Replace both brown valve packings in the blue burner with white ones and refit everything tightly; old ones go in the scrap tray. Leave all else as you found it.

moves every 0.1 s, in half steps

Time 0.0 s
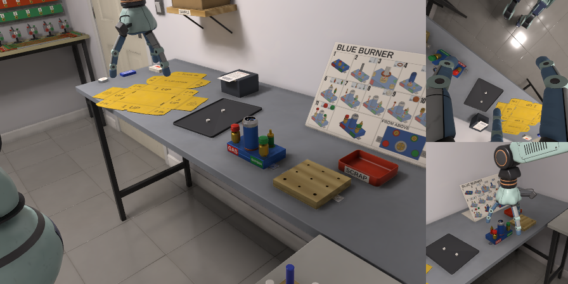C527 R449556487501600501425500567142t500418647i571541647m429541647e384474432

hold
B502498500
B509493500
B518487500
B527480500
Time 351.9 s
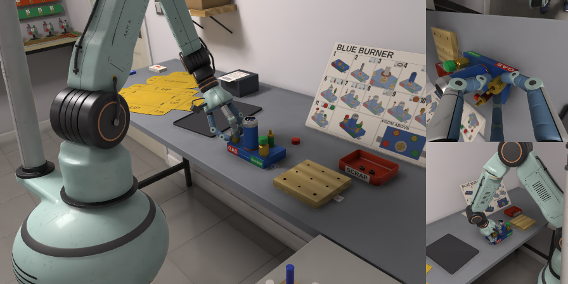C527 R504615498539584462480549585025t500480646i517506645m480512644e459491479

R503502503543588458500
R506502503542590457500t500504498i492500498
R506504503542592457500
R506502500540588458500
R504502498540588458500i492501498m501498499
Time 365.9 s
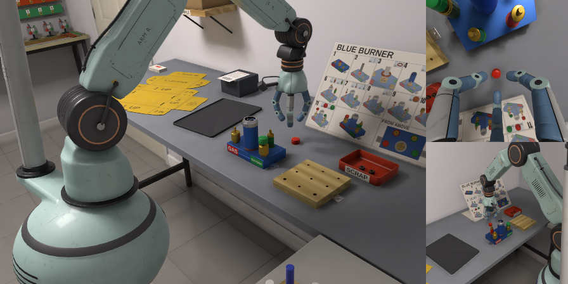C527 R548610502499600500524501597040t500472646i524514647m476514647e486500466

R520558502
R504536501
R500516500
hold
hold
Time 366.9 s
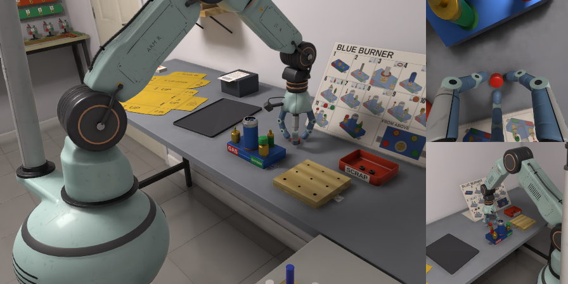C527 R551624502500600500524500597040t500472646i524514647m476514647e491508469

R499514499
hold
R500500500
hold
Rt500504501i495498500m504497500
Rm504497500
Rt500504500i495497500m505497500
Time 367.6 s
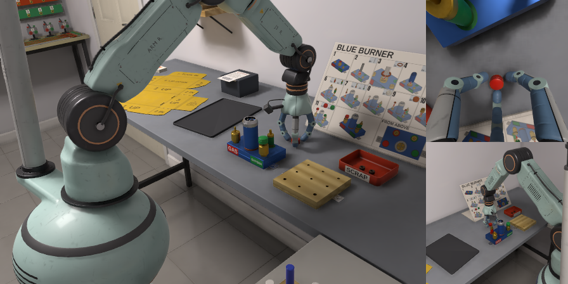C527 R551625502500600500524500597034t500475647i521512647m479512647e492508469

Rt500506500i495497500m505497500
Rt500506500i495497500m505497500
Rt500505500i495497500m505497500
Rt500506500i495497500m505497500
Rt500503498i496498498m504498498
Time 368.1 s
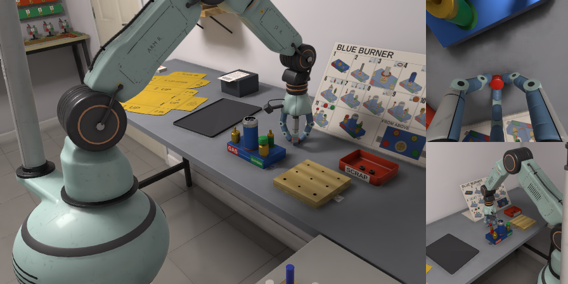C527 R551625502500600500524500597022t500481647i516509648m483510648e492508469

Rt500506497i492496496m508496496
Rt500509495i488493493m512493493
hold
R500490500
R501478501
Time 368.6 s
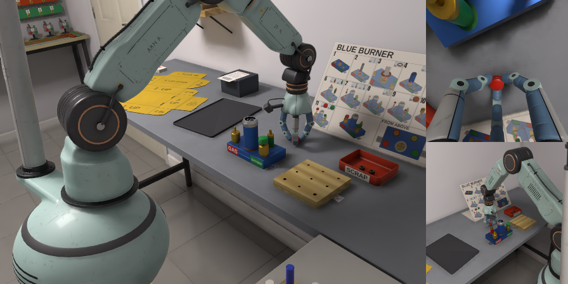C527 R550624502500600500524500597019t500482646i515508647m485509646e492508469

R501458501i489495494
R500438500
R490420499
R477412498
R455418495
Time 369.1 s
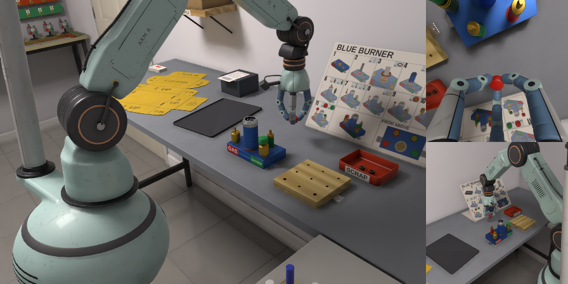C527 R548607502500600500524500597019t500482646i515509646m484509647e485499465

R433432494
R418452493
R411466492
R408472492
R405476492
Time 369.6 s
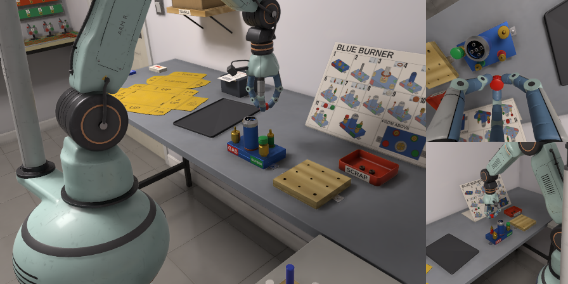C527 R527594500501600500524500597019t500482646i515509646m484509647e467484459

R405484492
R411496492
R431524494
R453550497
R476554499
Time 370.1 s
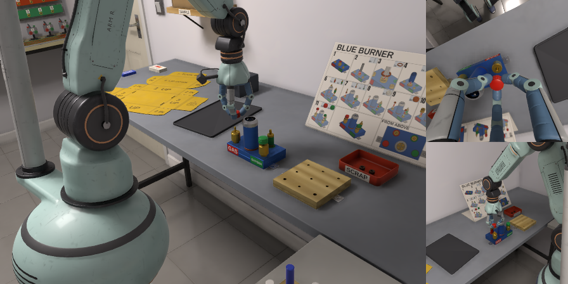C527 R505599498500600500524500597019t500482646i515509646m484509647e456479455

R493540499
R499522499
hold
R500500500
hold
Rt500511495i486493493m515490491
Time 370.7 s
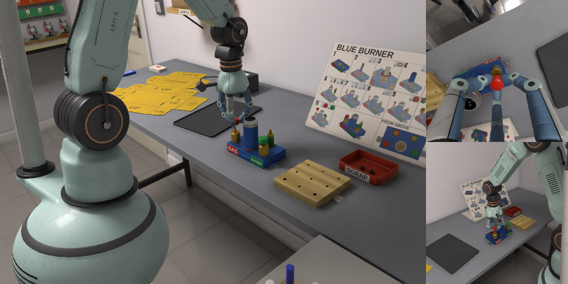C527 R505603498500600500524500597019t500482646i515509646m484509647e458480457

R501506499t500520489i475487484m525484482
R501512499t500529482i465481472m535479470
R501514499t500529481m535479469
R500514500m536480469
R500514500t500528482
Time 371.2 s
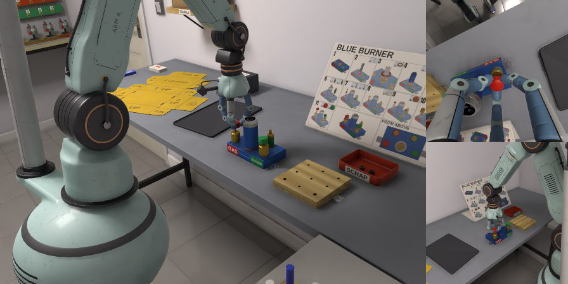C527 R505607498500600500524500597017t500484645i514508645m485509646e460481458

R500514500
R500516500
R501520501
R501518501
R501518501t500527483i465483472m534478470
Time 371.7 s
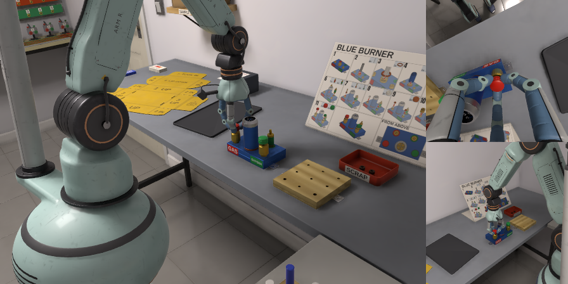C527 R505609498500600500524500597017t500484645i514507645m485509645e461482459

R501522501
R501526501i465482471m534479471
R501526501
hold
R503512500i465489474m532478472
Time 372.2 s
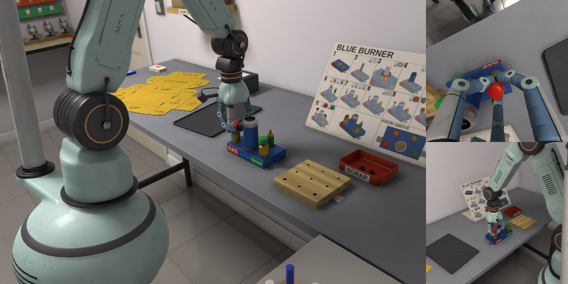C527 R505611498500600500524499597013t500487644i515499643m488510644e462483460

hold
hold
R501506499t500522486i467491477m529480476
R501502499t500516491i473495484m523483483
R501498499t500512494i478498489m518486488
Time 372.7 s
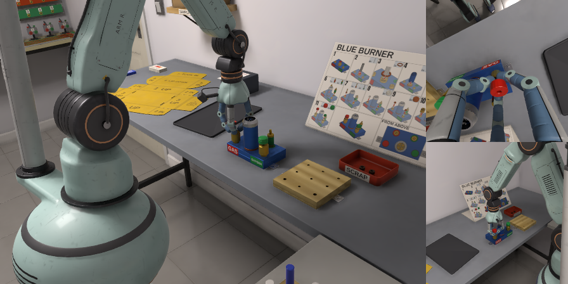C527 R505611498500600500524500597013t500488644i515499644m488510644e462483460

R501496499t500509496i481499492m515488491
R501494499t500507497i484501494m513489493
R501492499t500505498i486502495m511490494
R503492500t500504498i487502495m509491494
R501492501t500503498i488502495m508492494
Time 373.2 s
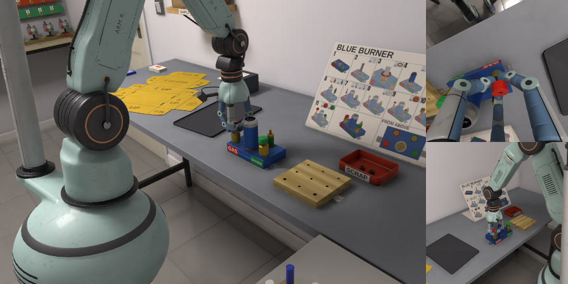C527 R505610498500600500524500597011t500490643i514501645m488510646e462483460

Rt500502499i489502496m508492495
Ri495501499m505496498
Rt500498501i500501501m499500501
Rt500499501
R501498499i499501500m501499500
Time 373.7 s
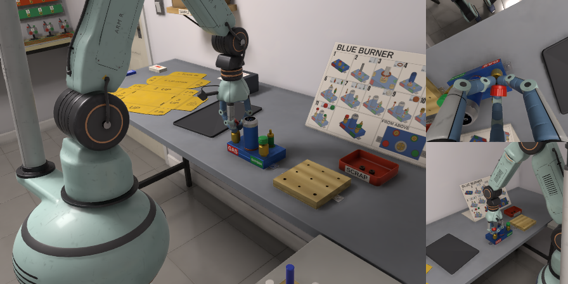C527 R505610498500600500524500597005t500489644i509503644m491506644e462483460

R501494499t500499501i500502501m500500501
R500488500m499500501
R500478500
R501470501m500499500
R507462507
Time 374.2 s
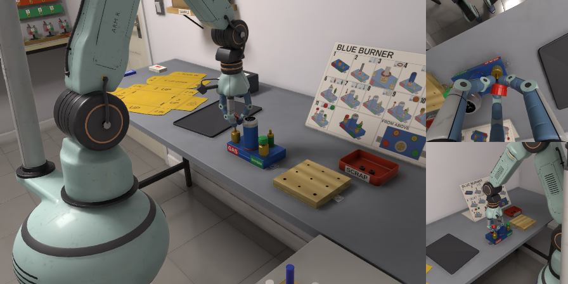C527 R505604498500600500524500597006t500488645i509505644m490505645e459481458

R517462519t500501502i500500502m501499502
R538484539
R554512557t500502501i499499501m502499501
R564534567t500505500i497498500m504498500
R565544568t500505500i496498500m505498500
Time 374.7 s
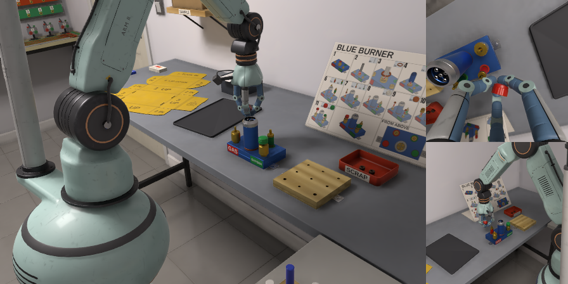C527 R518605511499600499525501597002t500491647i508504646m493504647e466486464

R564550567t500505500m504498500
R561552564t500504500i496498500
R551552551t500505497i495497497m506496496
R538554539t500507497i492495496m509494495
R519550521
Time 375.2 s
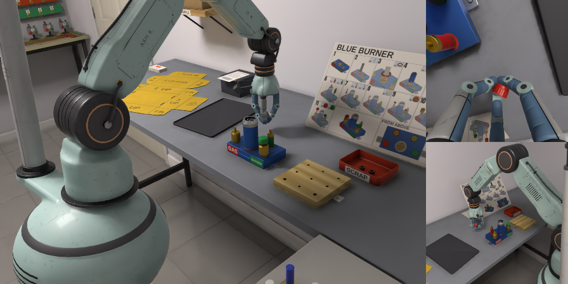C527 R530617524499600499525501597000t500493647i507504647m494504647e480503477

R506544508
R501534501
R500526500
hold
hold
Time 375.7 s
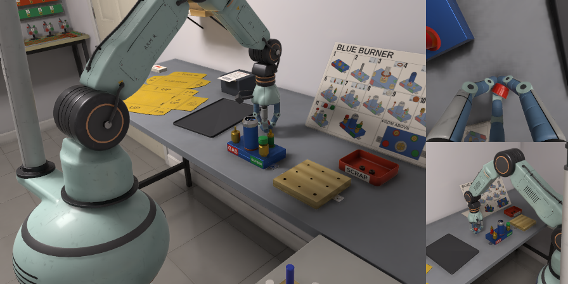C527 R531625526500600500524500597000t500493648i506504647m494504648e483508480

hold
Rm498501500
hold
R500502500
Rt500506497m498500500
Rm498500500
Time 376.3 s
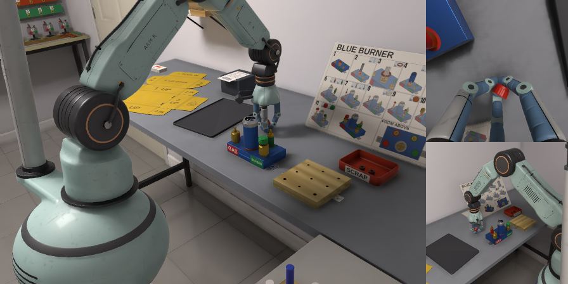C527 R531625525500600500524500597000t500494647i506505647m492505648e483507480

hold
Rm498499500
Rm497499500
hold
hold
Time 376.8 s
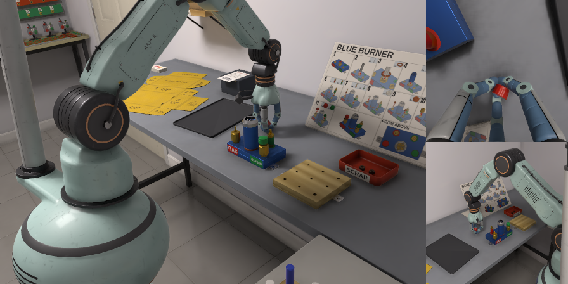C527 R531625526500600500524500597000t500494647i506505647m490505647e483508480

hold
Rm498500500
Rm499501500
R501500499t500487499i510504499m495504499
R504500496t500475500i520510500m483511499
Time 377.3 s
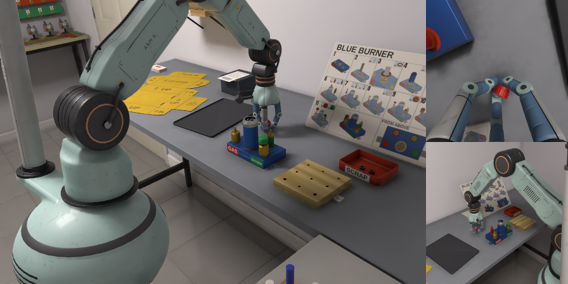C527 R531625525500600500524500597001t500494647i506505647m489506647e483508480

R506500494t500477500i520510500m485510500
R504500496m489506500
R504500496i506503500m496502500
R506500494
R506500494
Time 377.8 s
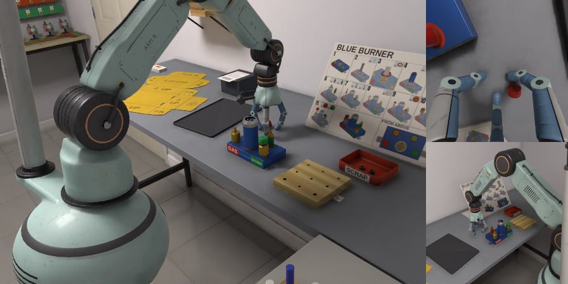C527 R532625524500600500524500597044t500470647i526515647m474515646e483508479

R506500494
R507500496
R507500496
R504500496
R504500496
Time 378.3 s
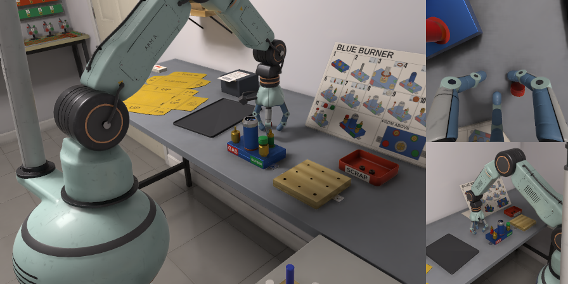C527 R534625523500600500524500597044t500470647i526515647m474515646e484508479

R504500496
R506500494
R504500496
hold
hold
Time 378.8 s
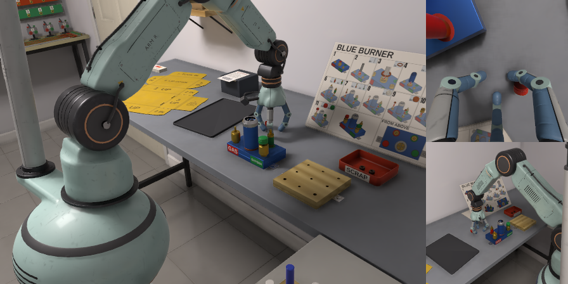C527 R535625522500600500524500597044t500470647i526515647m474515646e484508478

R499494510
R499488518
R500488523
R502490518
R507494513
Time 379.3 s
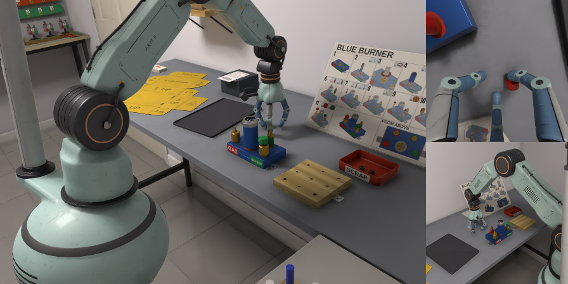C527 R535623525500600500524500597044t500470647i526515647m474515646e484508480

R509496505
R509496503
R509494503
R509494503
R509494503
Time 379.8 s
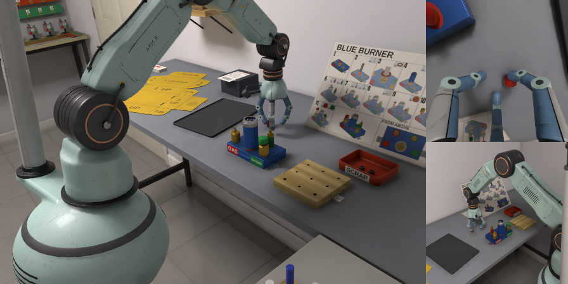C527 R537622527500600500524500597044t500470647i526515647m474515646e485509480

R510494504
R510496504
R510498504
R510498504
R510496504
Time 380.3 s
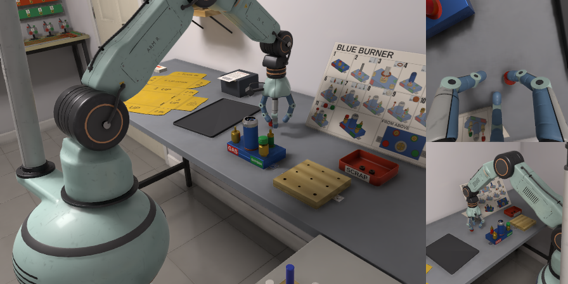C527 R540621528500600500524500597044t500470647i526515647m474515646e486511480

R509496505
R502490513
R495484523
R489486529
R489494531
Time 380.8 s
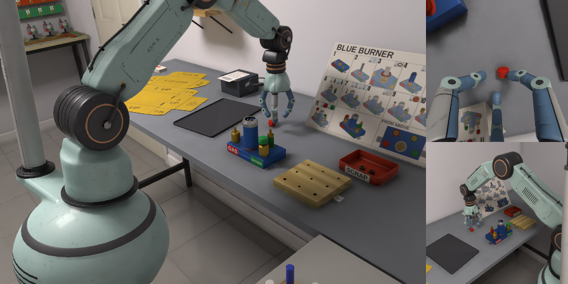C527 R540618532500600500525500597044t500470647i526515647m474515646e485511482

R492498520
hold
R500500500
hold
hold
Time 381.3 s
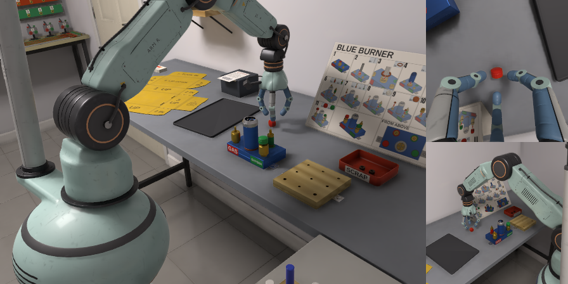C527 R539617535500600500524500597044t500470647i526515647m474515646e485512483

hold
hold
R500496500
R500480500
R500460500
R500444500
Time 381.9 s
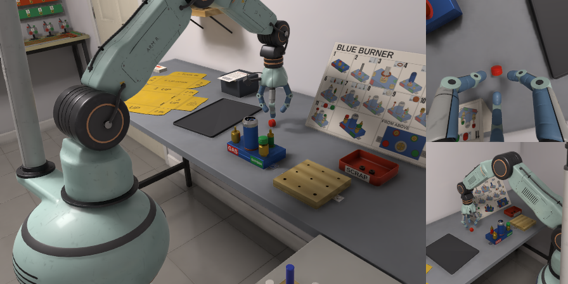C527 R539613535500600500524500597044t500470647i526515647m474515646e484510482

R500440500500502500500
R500458500500510500500
R500482500500518500500
R500500500500528500500
R499510499500534500500
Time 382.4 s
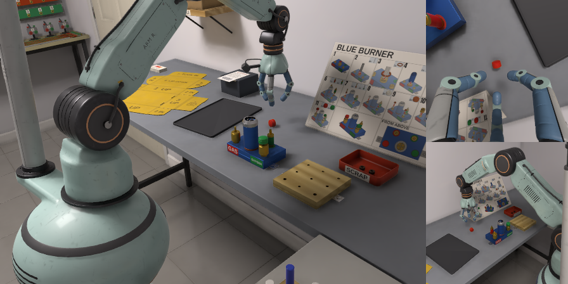C527 R539604535500600500537500593044t500470647i526515647m474515646e482507480

R496516499500538500500
R496518499500538500500
R497520500500538500500
R497522500500538500500
R496520499500538500500
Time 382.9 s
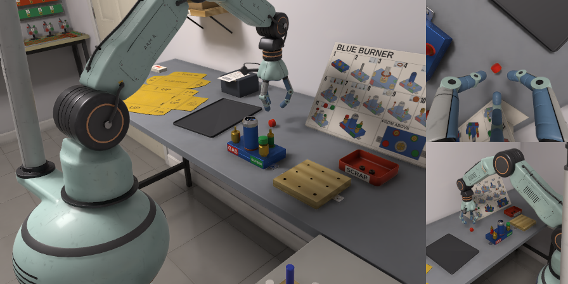C527 R538609535500600500567500574044t500470647i526515647m474515646e482508481

R496520499500536500500
R499520499500536500500
R499522499499536499500
R496526499499534499500
R496530499500526500500
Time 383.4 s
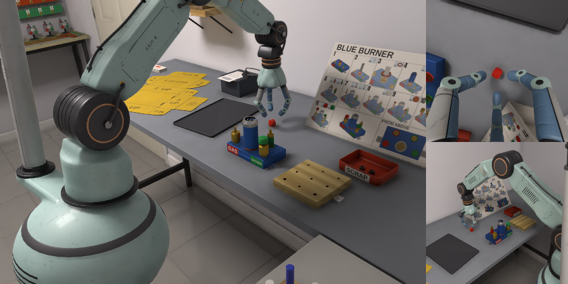C527 R537615534500600500588500548044t500470647i526515647m474515646e483510482

R499536499500514500500
R500538500
R500534500
R500526500
R500514500
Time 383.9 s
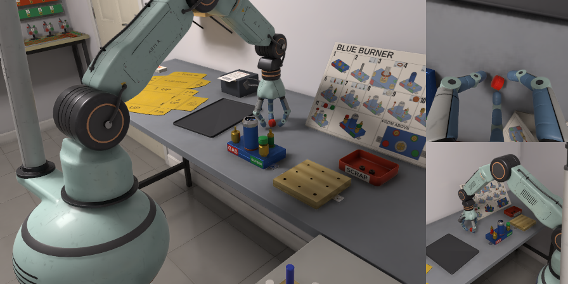C527 R537624534500600500591500542044t500470647i526515647m474515646e485514484

hold
hold
R500500500t500505500i495497500m504498500
hold
Rt500505500i495497500m504498500
Rt500505500i495497500m504498500
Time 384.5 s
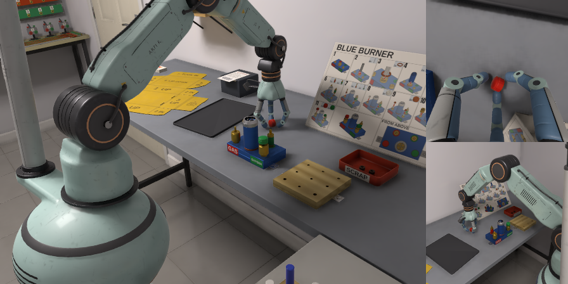C527 R537625534500600500591500542035t500475647i521512647m477513646e485514484

Rt500505500i495497500m504498500
Rt500505500i495497500m504498500
Rt500505500i495497500m504498500
Rt500505500i495497500m504498500
Rt500505500i495497500m504497500
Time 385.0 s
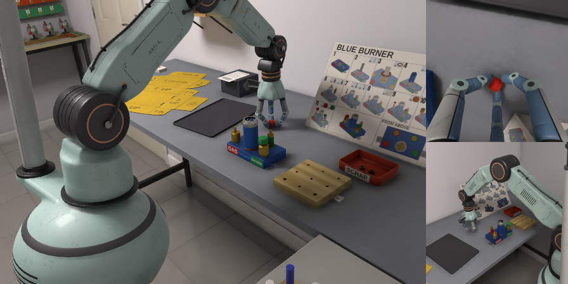C527 R537625534500600500591500542021t500482647i515508647m482511647e485514484

Rt500505500i495497499m504497500
Rt500501500i498499499m501499500
Rt500504497i494497496m505497497
R500498500t500506497i492495496m507496496
R500484500t500506497i494496497
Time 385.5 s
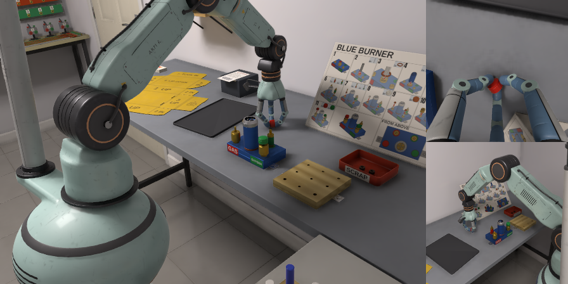C527 R537625534500600500591500542015t500485646i511507646m485509646e485514484

R500470500m506496497
R500472500501488501500t500506498
R500482500501476501500i497496498
R501490499500468500500
R501492499500464500500m504495498
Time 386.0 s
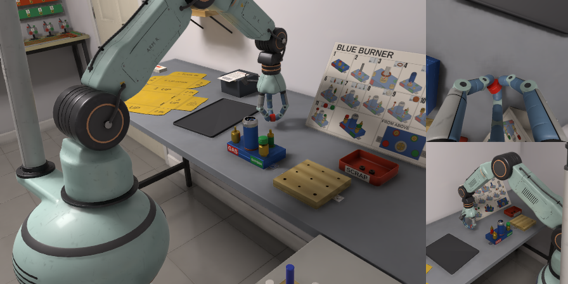C527 R537619534500600500583500555012t500485647i510506646m486509646e484511483

R499492499500462500500
R499492499500462500500
R498492496500462500500
R498494496499462501500
R498494496499462501500
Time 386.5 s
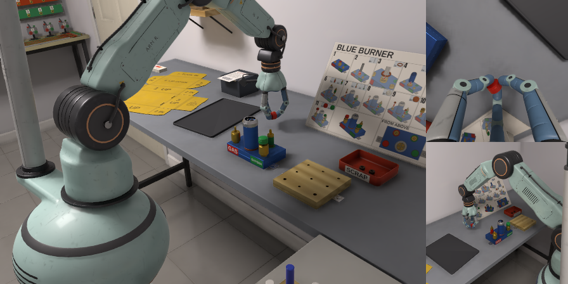C527 R537617533500600500561500579012t500485647i510506646m486509646e483510482

R500494497500462500500
R498494496500462500500t500506497i498496499m503494498
R498494496500462500500
R498494496500462500500
R498494496500462500500
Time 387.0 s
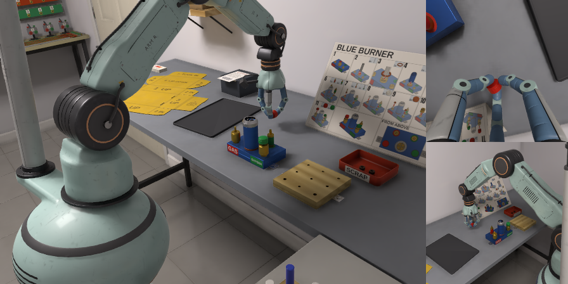C527 R536615532500600500526500597012t500485647i510505646m486508646e483508481

R498494496501464501500
R500494494501464501500
R498494493500462500500
R497494494500462500500
R498496496500462500500
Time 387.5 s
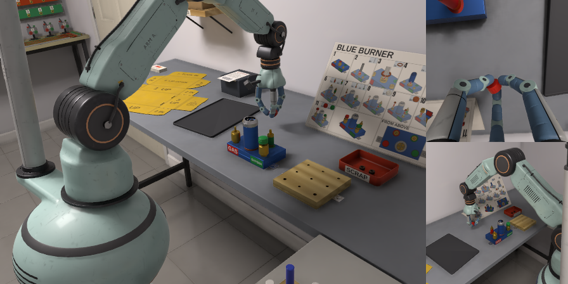C527 R536614531500600500494500600012t500485647i510505646m486508646e482507480

R498496496500462500500
R498496496500462500500
R497494494500462500500i499497499
R497496494500462500500
R497500494500464500500
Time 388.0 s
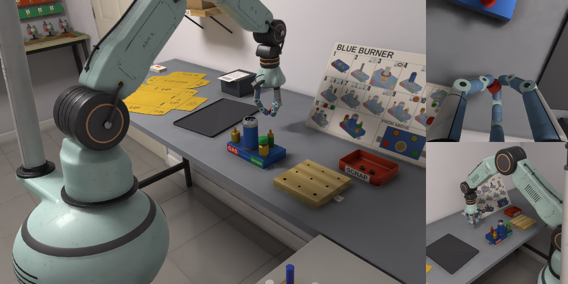C527 R535613529500600500456500590012t500485647i510505646m486508646e481505479

R498504496500466500500
R498506496500470500500
R500506497500482500500
hold
hold
